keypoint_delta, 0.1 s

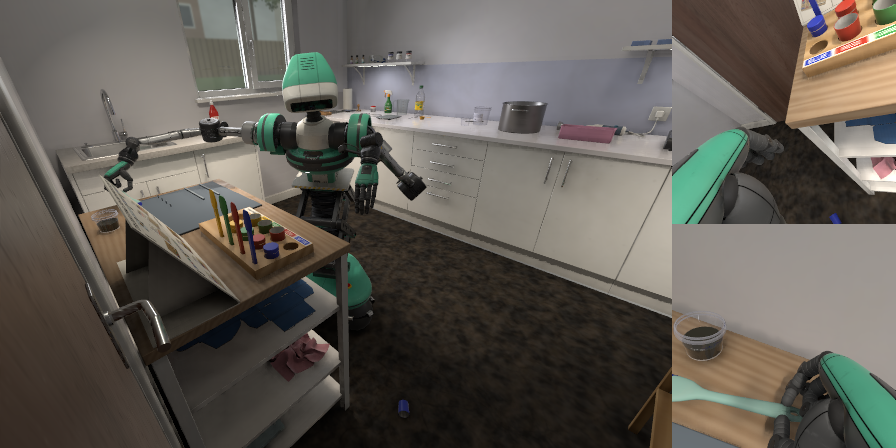R -894 435 1154, 26 91 -31, -73 -3 -68, 3, tips 18 33 106, 19 58 108, 7 45 64, -10 43 57, -22 42 52. L 78 426 974, 0 100 0, 24 0 97, 96, tips 15 12 123, 21 -106 124, 4 -106 125, -13 -107 122, -28 -104 102. Base. Camera 1347, -1 46 89, 100 3 0

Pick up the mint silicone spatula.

R505499513497500494503500500t500504498i500496498m500499499r500500499l501500499 L500500500 B500500500
